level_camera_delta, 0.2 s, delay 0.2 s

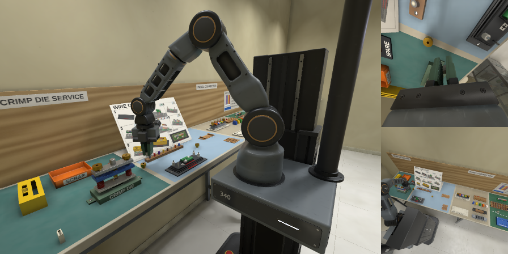R -184 274 660, -1 100 0, 99 1 -11, 10. Base. Camera 366, -1 26 97, 100 3 0

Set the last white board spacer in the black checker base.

R594497486500534499498 B500500500
